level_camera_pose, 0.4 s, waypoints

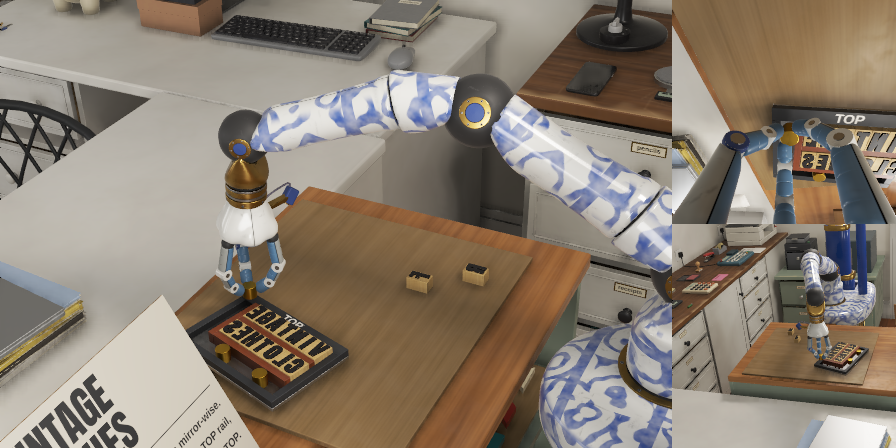R -176 920 1283, -8 100 3, 29 5 -96, 15, tips 0 -9 147, 16 10 147, -16 10 147. Base. Camera 988, -2 54 84, 100 5 0
R456730571492600503529505404015t500500500i500500500m500500500 B500500500

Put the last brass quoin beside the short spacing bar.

R447731562487599504570512429001t500507497i487495494m512495494
